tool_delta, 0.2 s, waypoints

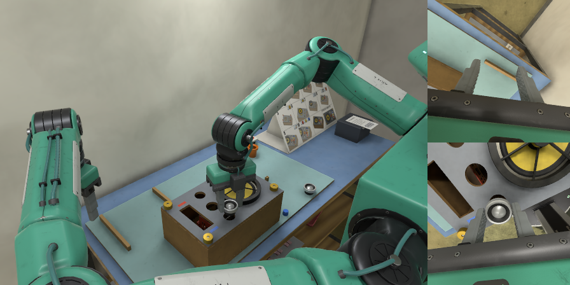R 42 545 610, 0 100 0, 92 0 40, 40. L -295 494 531, 1 100 0, -92 0 39, 56. Base. Camera 716, 0 51 86, 100 0 0

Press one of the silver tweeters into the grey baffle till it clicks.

R500500502500500500490 L500500500500500500500 B500500500
